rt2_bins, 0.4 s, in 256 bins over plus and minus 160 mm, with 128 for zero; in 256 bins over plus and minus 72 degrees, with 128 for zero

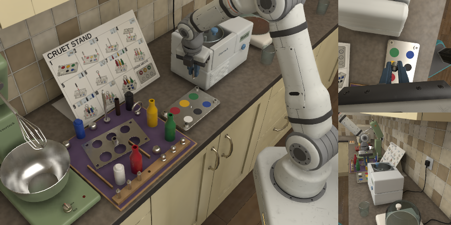R 360 -429 154, -10 -18 -98, -88 48 1, 13. Base. Camera 449 650 1011, 0 -71 -70, -100 -1 1

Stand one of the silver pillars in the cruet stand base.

0 114 92 80 128 128 108 237 128 128 128
